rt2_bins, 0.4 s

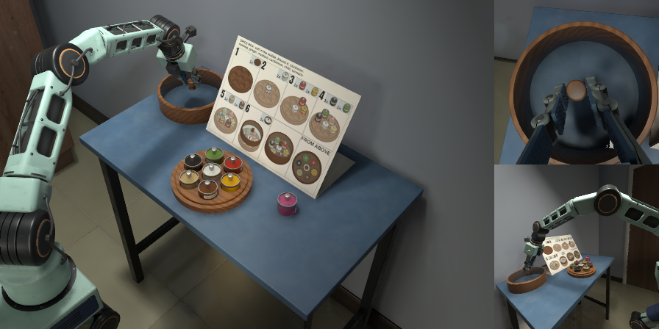R 748 313 92, 43 19 -88, 40 -92 0, 27. Base. Camera -116 -722 1053, 52 48 -71, 68 -74 0

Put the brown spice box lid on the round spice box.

0 124 131 139 128 128 128 255 128 128 128
